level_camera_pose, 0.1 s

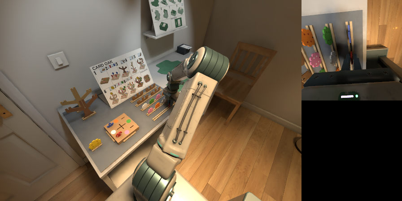R 135 645 624, 0 100 0, 70 0 -71, 10. Base. Camera 684, 0 70 71, 100 0 0
R534661406500600500570500429010 B500500500

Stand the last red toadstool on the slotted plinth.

R534661406500600500570500429000
